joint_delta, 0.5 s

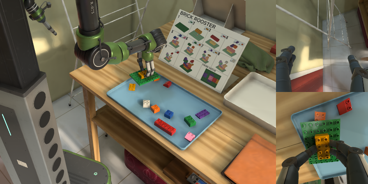R joints 25 -5 89 40 -79 93, 428 -310 80, 0 -1 -100, -57 -82 1, 25, tips 0 -19 144, 12 23 146, -12 23 146. L joints 18 -12 110 29 -91 27, 487 281 193, 66 10 -74, -42 -78 -47, 126, tips 0 75 145, 12 -74 147, -12 -74 147. Torso joints 816. Base. Camera -657 -661 951, 71 25 -66, 36 -93 4

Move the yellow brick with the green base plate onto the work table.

R268500484463685714485t500525489i500477491m500476491 B500500500
